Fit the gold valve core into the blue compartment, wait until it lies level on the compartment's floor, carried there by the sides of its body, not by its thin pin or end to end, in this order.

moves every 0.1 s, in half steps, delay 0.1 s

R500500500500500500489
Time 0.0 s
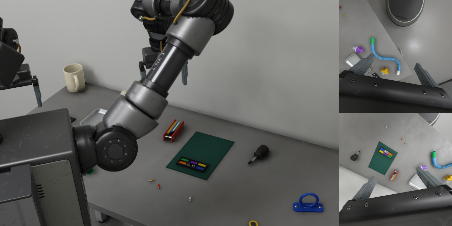C533 R481704593500600500403500475110e511620539 L375704572500600500403500475110e335608522

R495512494500490500500
R488530486500474500479
R484550477500458500500
R478566471498448501489
R475576466498444501500
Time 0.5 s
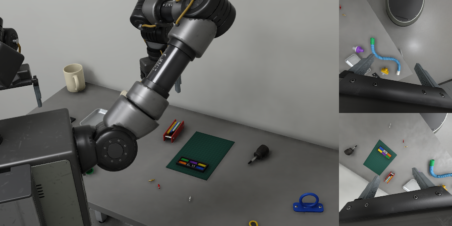C533 R478711590501600500411500454081e512622540 L375704572500600500403500475110e335608522

R473578465501444502489
R475578466501442502500
R475578466500442500488
R476578468500444500500
R477578470501444502489
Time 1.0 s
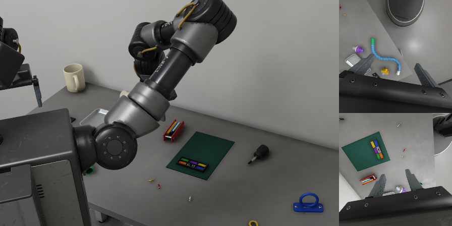C533 R472732581501600500447500415054e513630547 L375704572500600500403500475110e335608522

R478580471501442502500
R480580470500442500489
R480580473500444500500
R481580477500444500500
R486574480500446500500
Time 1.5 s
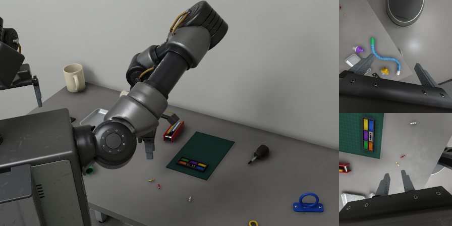C533 R466754573500600500497500400032e509640559 L375704572500600500403500475110e335608522

R490564485501450502500
R495544491501462502500
R497526497500476500500
R499512498500488500500
hold
